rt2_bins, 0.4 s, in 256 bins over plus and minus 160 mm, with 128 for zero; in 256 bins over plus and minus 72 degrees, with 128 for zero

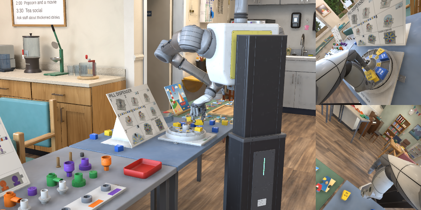R 486 -240 203, 0 0 -100, -72 -69 0, 35, tips 13 15 134, 16 86 135, 7 47 80, -11 43 71. L 338 58 95, 0 0 -100, 3 -100 0, 18, tips 14 -25 134, 17 -71 135, 7 -48 67, -11 -47 60. Base. Camera -1527 1078 600, 90 -38 -20, -39 -92 0

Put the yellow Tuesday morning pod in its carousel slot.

0 128 128 128 128 128 128 168 128 128 128 128 128 128 128 128 128 128 128 128 127 128 113 128 128 129 247 128 128 128 128 128 128 128 128 128 128 128 128 128 128 128
